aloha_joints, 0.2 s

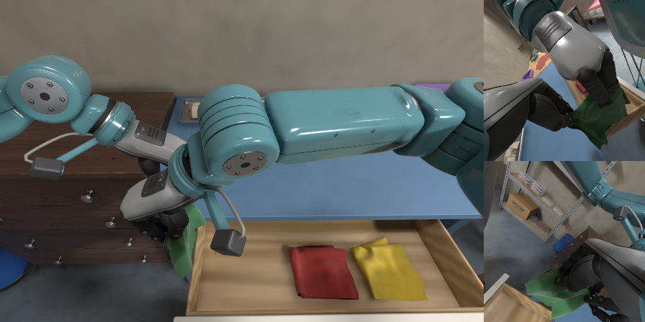R joints 99 11 -84 116 76 -59 22, 341 117 941, 0 3 -100, 6 100 3, 1, tips 14 35 125, 20 51 125, 3 51 126. L joints 88 52 -70 120 101 -65 -21, 427 112 941, 0 -4 -100, -8 100 -4, 0, tips 14 -34 125, 22 -48 125, 4 -51 125. Torso joints 218. Base. Head 0 47. Camera 186 0 1271, 68 0 -73, 0 -100 0
[1.540, 0.910, -1.223, 2.095, 1.755, -1.136, -0.366, 0.00, 0.014, -0.034, 0.125, 0.022, -0.048, 0.125, 0.004, -0.051, 0.125, 1.728, 0.189, -1.467, 2.031, 1.331, -1.037, 0.384, 0.01, 0.014, 0.035, 0.125, 0.020, 0.051, 0.125, 0.003, 0.051, 0.126, 0.218, 0.000, 0.000, 0.000, 0.002, 0.821]

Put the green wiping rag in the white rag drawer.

[1.497, 0.981, -1.218, 2.129, 1.765, -1.120, -0.417, 0.00, 0.017, -0.052, 0.119, 0.020, -0.038, 0.120, 0.005, -0.046, 0.123, 1.707, 0.126, -1.493, 2.000, 1.274, -1.028, 0.424, 0.00, 0.016, 0.052, 0.119, 0.020, 0.040, 0.121, 0.004, 0.046, 0.123, 0.218, 0.000, 0.000, 0.000, 0.002, 0.822]
